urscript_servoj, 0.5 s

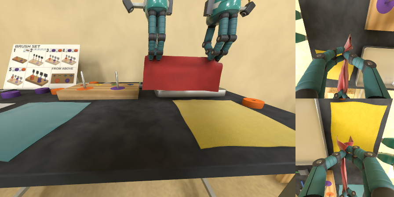R joints 108 65 -60 95 99 -104 -128, 521 -200 172, -2 0 -100, -100 -7 2, 0, tips 0 -5 142, 12 7 144, -12 6 145. L joints 120 34 -67 79 -83 102 76, 510 -20 172, -1 1 -100, 100 5 -1, 0, tips 0 5 143, 12 -8 145, -12 -7 145. Torso joints 405. Base. Head 0 20. Camera 192 0 153, 94 0 -34, 0 -100 0
servoj([1.8806, 1.1362, -1.0529, 1.6579, 1.7304, -1.8155, -2.2337]) # right
rq_move(255) # right
set_thumb([0.000, -0.005, 0.142]) # right
set_index([0.012, 0.007, 0.144]) # right
set_middle([-0.012, 0.006, 0.145]) # right
servoj([2.0864, 0.5885, -1.1626, 1.3796, -1.4403, 1.7762, 1.3225]) # left
rq_move(255) # left
set_thumb([0.000, 0.005, 0.143]) # left
set_index([0.012, -0.008, 0.145]) # left
set_middle([-0.012, -0.007, 0.145]) # left
set_torso([0.405])
set_base([0.000, 0.000, 0.0000])
set_head([0.0006, 0.3502])

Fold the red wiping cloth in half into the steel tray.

servoj([1.8816, 1.1337, -1.0536, 1.6563, 1.7299, -1.8162, -2.2328]) # right
set_thumb([0.000, 0.016, 0.128]) # right
set_index([0.012, -0.013, 0.135]) # right
set_middle([-0.012, -0.013, 0.135]) # right
servoj([2.0853, 0.5905, -1.1623, 1.3808, -1.4402, 1.7760, 1.3217]) # left
set_thumb([0.000, -0.017, 0.128]) # left
set_index([0.012, 0.011, 0.135]) # left
set_middle([-0.012, 0.011, 0.135]) # left
set_base([0.033, -0.085, 0.0132])
